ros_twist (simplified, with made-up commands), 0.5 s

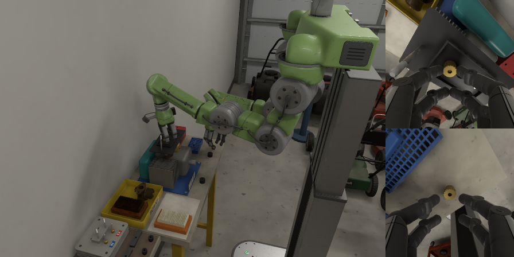R 384 -243 902, -12 10 -99, -64 -77 0, 28, tips 19 -22 147, 18 22 147, -18 22 147, -18 -22 147. L 538 24 1078, -13 -9 -99, 60 -80 -1, 17, tips 18 16 147, 18 -17 147, -18 -7 144, -18 7 143. Base. Camera 156 1040 1771, 23 -83 -51, -96 -27 0

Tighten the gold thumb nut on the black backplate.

right_twist: {linear: {x: 0.000, y: 0.000, z: 0.000}, angular: {x: 0.00, y: 0.00, z: 0.00}}
right_gripper: {position: 0.028}
right_thumb: {thumb_x: 0.000, thumb_y: 0.000, thumb_z: 0.000}
right_index: {index_x: 0.000, index_y: 0.000, index_z: 0.000}
right_middle: {middle_x: 0.000, middle_y: 0.000, middle_z: 0.000}
right_ring: {ring_x: 0.000, ring_y: 0.000, ring_z: 0.000}
left_twist: {linear: {x: 0.033, y: -0.010, z: 0.007}, angular: {x: 0.01, y: -0.02, z: 2.23}}
left_gripper: {position: 0.023}
left_thumb: {thumb_x: 0.000, thumb_y: 0.006, thumb_z: -0.001}
left_index: {index_x: 0.000, index_y: -0.008, index_z: 0.001}
left_middle: {middle_x: 0.000, middle_y: -0.019, middle_z: 0.005}
left_ring: {ring_x: 0.000, ring_y: 0.019, ring_z: 0.005}
cmd_vel: {linear: {x: 0.000, y: 0.000}, angular: {z: 0.000}}
